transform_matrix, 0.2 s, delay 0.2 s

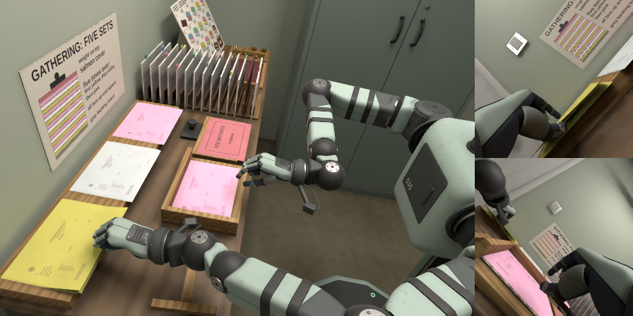R 523 9 78, 74 0 -68, 68 1 74, 6, tips 13 26 104, 13 53 105, 5 37 62, -8 34 56. L 766 235 55, 71 -1 -70, -70 0 -71, 2, tips 13 -29 104, 13 -50 105, 5 -36 62, -8 -34 55. Base. Camera 513 591 610, 4 -78 -63, -98 -14 11
right matrix: -0.007 0.675 0.737 0.523 1.000 0.008 0.002 0.009 -0.005 0.737 -0.675 0.078; gripper: 0.006; thumb: 0.013 0.026 0.104; index: 0.013 0.053 0.105; middle: 0.005 0.037 0.062; ring: -0.008 0.034 0.056
left matrix: -0.006 -0.704 0.710 0.766 -1.000 0.000 -0.009 0.235 0.006 -0.710 -0.704 0.055; gripper: 0.002; thumb: 0.013 -0.029 0.104; index: 0.013 -0.050 0.105; middle: 0.005 -0.036 0.062; ring: -0.008 -0.034 0.055
base: 0.000 0.000 0.000

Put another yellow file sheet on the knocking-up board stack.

right matrix: -0.007 0.644 0.765 0.523 1.000 0.004 0.006 0.010 0.000 0.765 -0.644 0.086; thumb: 0.013 0.026 0.105; index: 0.013 0.054 0.105; ring: -0.008 0.034 0.055
left matrix: -0.006 -0.704 0.710 0.766 -1.000 -0.001 -0.009 0.235 0.007 -0.710 -0.704 0.062; gripper: 0.000; thumb: 0.013 -0.035 0.104; index: 0.014 -0.043 0.105
